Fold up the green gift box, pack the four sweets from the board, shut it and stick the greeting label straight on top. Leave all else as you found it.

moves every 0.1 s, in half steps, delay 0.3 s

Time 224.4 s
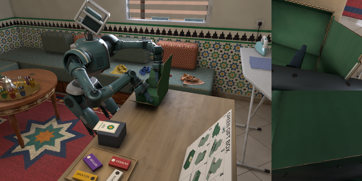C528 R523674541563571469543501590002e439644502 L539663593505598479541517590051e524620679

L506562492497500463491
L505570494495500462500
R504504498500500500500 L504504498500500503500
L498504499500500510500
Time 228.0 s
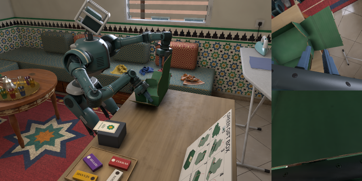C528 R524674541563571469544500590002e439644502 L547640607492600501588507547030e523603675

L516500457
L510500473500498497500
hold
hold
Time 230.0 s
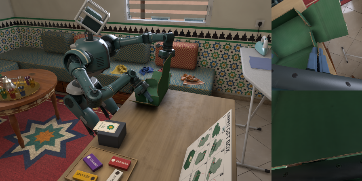C528 R524674541563571469543500590002e440644502 L551640598494600501588505546002e523602664

L516502504500538497500
L516502504498538499500
L515502503500538497500
L516502502498538496500e499494502
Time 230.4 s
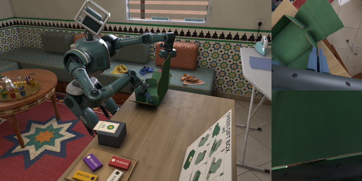C528 R524674541563571469543500590002e439644502 L553640599496600500597504523003e524603664

L516502502498538496500
L516502499500538497500
L516502499500538497500
L517502497500538497500
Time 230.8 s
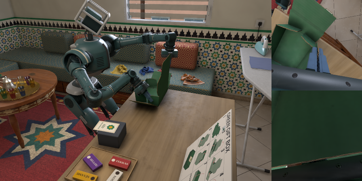C528 R524674541563571469543500590002e440644502 L556640600497600500600503495003e524603664

L516500494500538497500
L516500494500538497500
L516500494500538497500
L516500492501538498500
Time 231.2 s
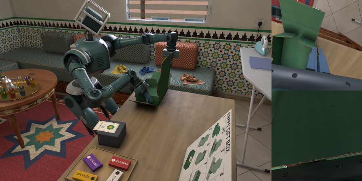C528 R524674541563571469543500590002e440644502 L560640599498600499595501468003e523603663

L516500492501538498500
L514500491501538498500
L513500489501538498500
L514500488501538498500
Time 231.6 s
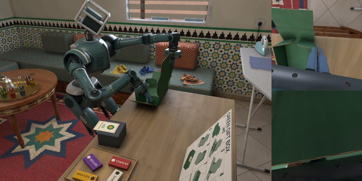C528 R524674541563571469543500590002e440644502 L563640598498600499582501443003e523603660

L512500487501538498500
L512500487501538498500
L511500485501540498500e493490475
L511500485501538498500
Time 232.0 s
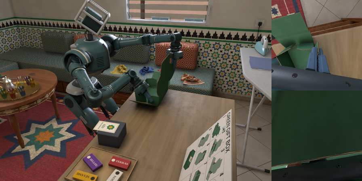C528 R524674541563571469544500590002e440644502 L565640595498600499564500423003e522603655

L508498486501536498500
L507500487501530498500
L504500491501524498500
L504500495
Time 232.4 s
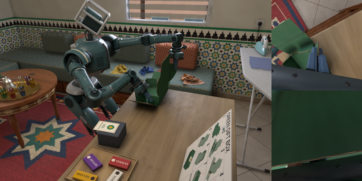C528 R524674541563571469544500590002e440644502 L567640592498600499540500408003e521602650

L503500500501504498500
L503500500
hold
hold
